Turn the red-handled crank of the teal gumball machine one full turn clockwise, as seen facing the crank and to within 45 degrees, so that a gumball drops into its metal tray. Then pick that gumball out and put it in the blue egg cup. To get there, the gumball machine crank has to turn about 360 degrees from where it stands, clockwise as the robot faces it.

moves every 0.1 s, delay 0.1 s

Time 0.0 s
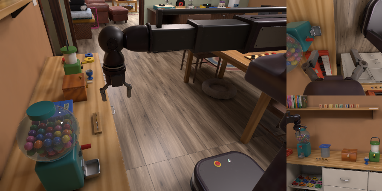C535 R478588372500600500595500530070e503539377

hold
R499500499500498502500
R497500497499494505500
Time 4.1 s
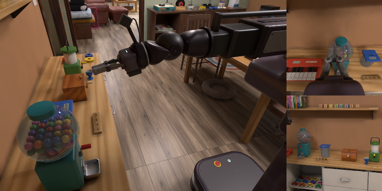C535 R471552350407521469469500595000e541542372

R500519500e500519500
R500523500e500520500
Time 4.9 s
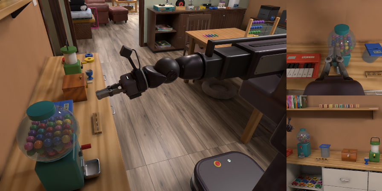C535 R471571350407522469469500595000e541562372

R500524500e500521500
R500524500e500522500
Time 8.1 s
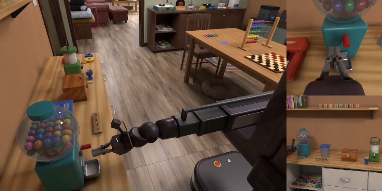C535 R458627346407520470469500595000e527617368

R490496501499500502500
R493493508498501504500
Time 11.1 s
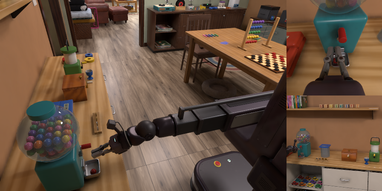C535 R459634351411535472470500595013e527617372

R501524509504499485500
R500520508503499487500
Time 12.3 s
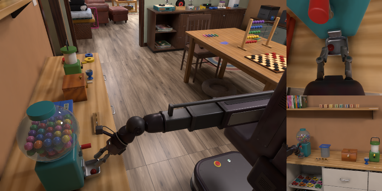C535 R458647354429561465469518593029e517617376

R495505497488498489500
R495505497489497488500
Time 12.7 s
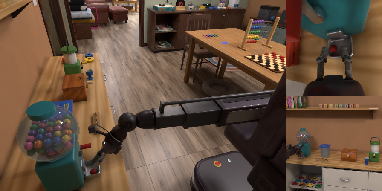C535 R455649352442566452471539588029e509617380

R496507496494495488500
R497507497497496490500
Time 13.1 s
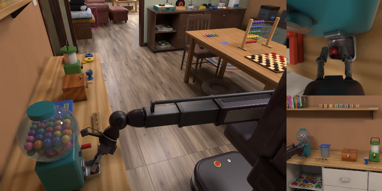C535 R454652350454570445473547584029e502617381

R500504498502497495500
R500503498
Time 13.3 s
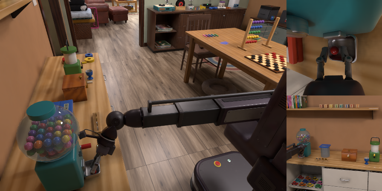C535 R454653350460574445472547584029e499617381

R500502499500500498500
R500500500500500499500
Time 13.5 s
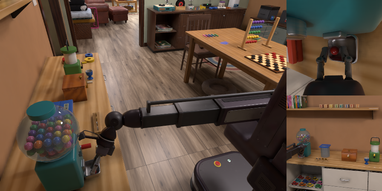C535 R454654349461574445473547584029e498617380

hold
R500500500500500500471
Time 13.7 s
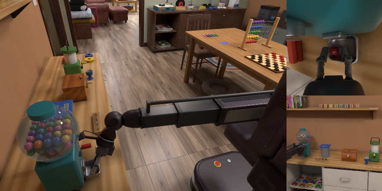C535 R454653349461574445473547584029e498617380

hold
hold
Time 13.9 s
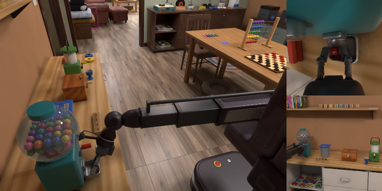C535 R454654349461574445473547584025e498617380

hold
hold
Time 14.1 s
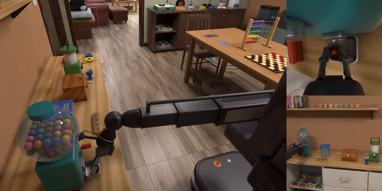C535 R454654349461574446473547584021e498617380

hold
R501496503499502505500
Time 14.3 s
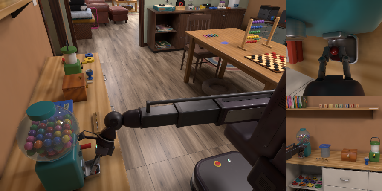C535 R454654349461574446473547584021e498617380

R502491507498505509500
R505487511498507513500
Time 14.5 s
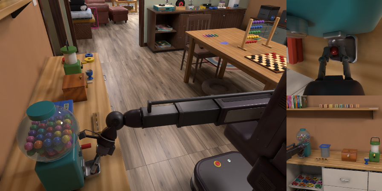C535 R454652351455571446473547584021e501617381

R507485515499508516500
R512485521502507517500
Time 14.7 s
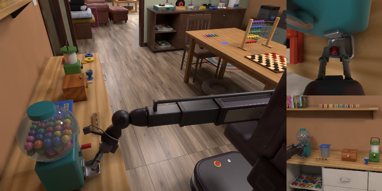C535 R456649354444564448472544585021e508617383

R513486529505507517500
R507488539506507514500
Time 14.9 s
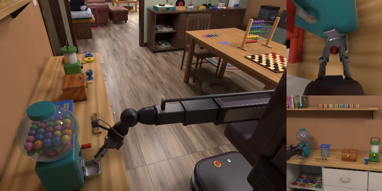C535 R459646360433558453471538588021e516617387

R500491548506506511500
R494493553506506508500
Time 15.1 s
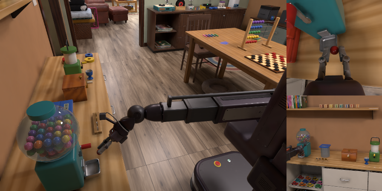C535 R459644368428555458472533590021e519617390

R491494553505507507500
R490495553505507506500
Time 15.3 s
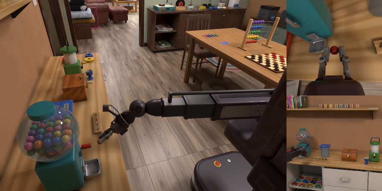C535 R457642383422551465475526593021e520617401

R491496553505506505500
R492496554504506504500
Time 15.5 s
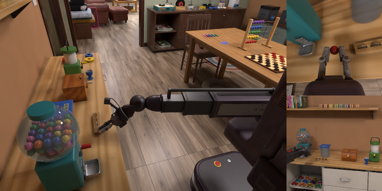C535 R454641394418549470479522595020e520617409

R493496553504507504500
R493496553504507504500
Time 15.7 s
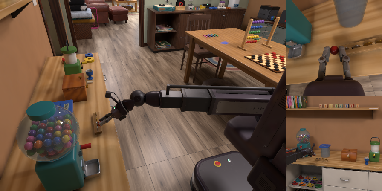C535 R453640406415547476483519597020e519617417

R493496554505507503500
R493497554504507503500
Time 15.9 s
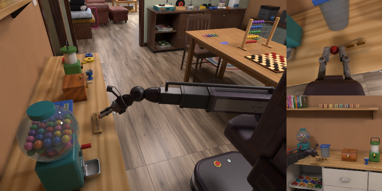C535 R451640418413546482487515598020e518617424

R493497553504507503500
R492497553504507503500
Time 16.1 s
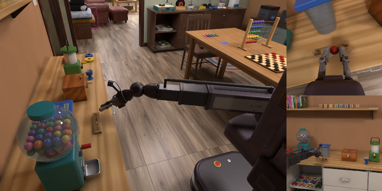C535 R449639430411544487492512599020e517617432

R492497553504507503500
R491497553503507502500
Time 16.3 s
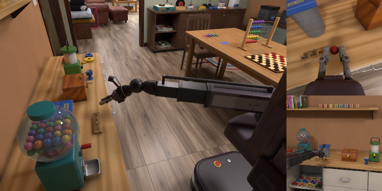C535 R447638442410542493497509600020e516617440

R491497553503506502500
R490496553503506502500
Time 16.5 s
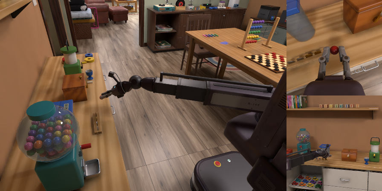C535 R445637454409541498501507600020e514617448

R489497553503506502500
R487497552503506502500
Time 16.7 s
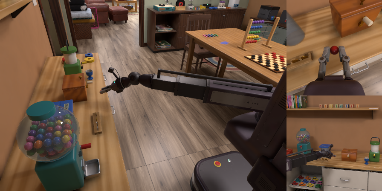C535 R443637462408540502504505600020e512617452

R486497551503506502500
R485498551502506501500
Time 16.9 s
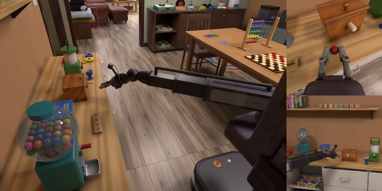C535 R440636474408539507509503600020e509617460

R483498551502506501500
R481497550502505501500
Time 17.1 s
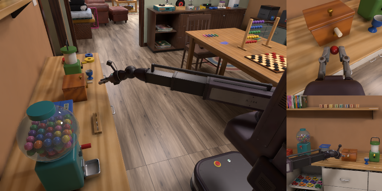C535 R435636488408538512514502599020e503617472

R479497550501505501500
R477498548501505501500
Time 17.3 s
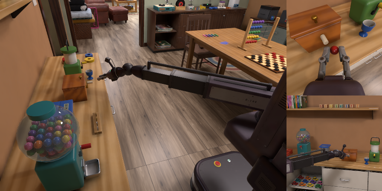C535 R430635499408537516517501598020e498617481

R475498547501504501500
R473498546501503501500
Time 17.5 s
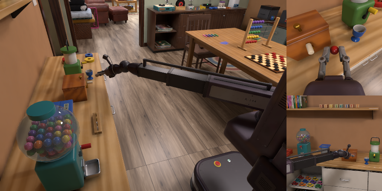C535 R426635507409536518520500598020e495617485

R472499545500503501500
R472499539500503500500
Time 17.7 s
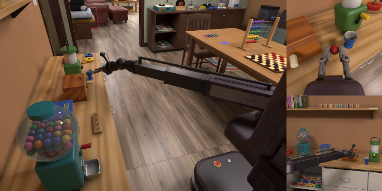C535 R418635519409536521522500597020e485617497

R473499534500503500500
R479499526
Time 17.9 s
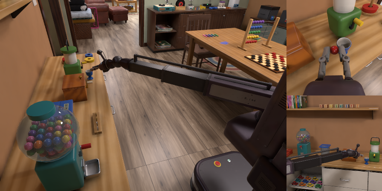C535 R411635527409535523525500597020e478617504

R485500518500501500500
R492499508
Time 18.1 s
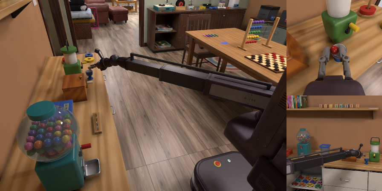C535 R409635531409535523525500597020e476617506

R498499502
hold
